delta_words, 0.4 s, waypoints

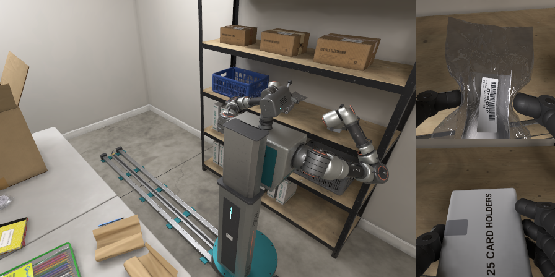R 752 704 1281, 56 47 69, 78 -1 -63, 71, tips 0 -46 145, 23 38 146, 0 42 147, -23 42 147. L 553 670 1538, 69 53 50, 56 5 -83, 46, tips 0 35 130, 23 -101 130, 0 -28 131, -23 -102 130. Base. Camera 1803, 0 53 85, 100 1 0

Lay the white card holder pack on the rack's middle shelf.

R right 65 down 15 away 65 tipnear 1 cw 1 tipleft 1 close 15t500509499i500499500m500494500r500494499 L right 65 down 25 away 42 ccw 2 tipleft 1 close 2t500498500i500500500m500501500r500500500 B500500500
